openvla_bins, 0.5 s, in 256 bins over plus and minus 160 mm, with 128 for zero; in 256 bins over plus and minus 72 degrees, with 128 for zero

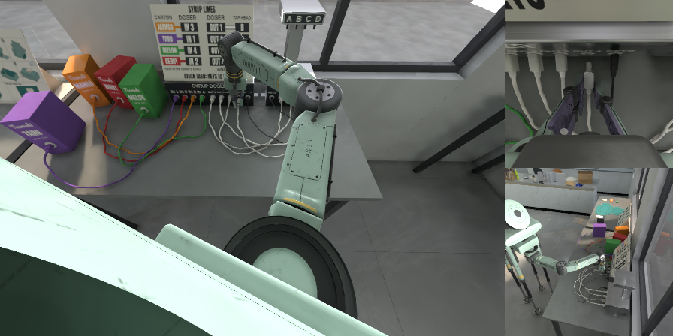R -65 -306 774, 1 35 94, 100 1 -2, 15. Base. Head 24 57. Camera 547, 0 -55 -84

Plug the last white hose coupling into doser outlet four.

126 123 133 128 128 128 19 128 128 128 128 128
